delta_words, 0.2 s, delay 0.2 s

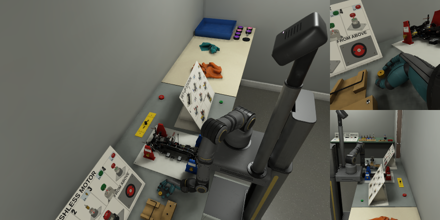R -83 1055 514, -75 47 -46, -52 0 85, 20, tips 12 17 104, 13 62 105, 6 37 62. Base. Camera 1066, -4 68 73, 100 6 0

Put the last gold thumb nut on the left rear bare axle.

R left 1 tipaway 0 close 6t500504500i499496500m500500500 B500500500
